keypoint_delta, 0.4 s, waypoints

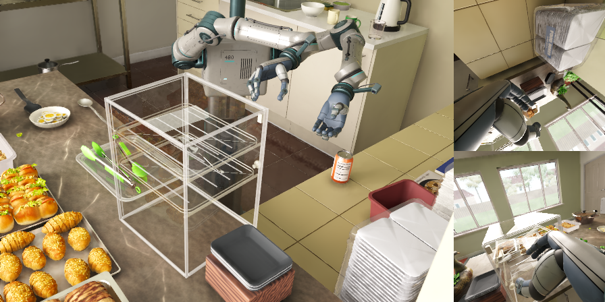R 133 490 1073, -5 58 -81, -99 -12 -3, 50, tips 15 15 122, 21 80 123, 4 80 123, -13 80 120, -28 82 106. L 299 539 1002, -46 -22 -86, 12 -98 18, 34, tips 15 -23 122, 21 -72 123, 4 -72 123, -13 -72 119, -28 -75 107. Camera 950, 2 53 85, 100 -4 0

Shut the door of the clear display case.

done
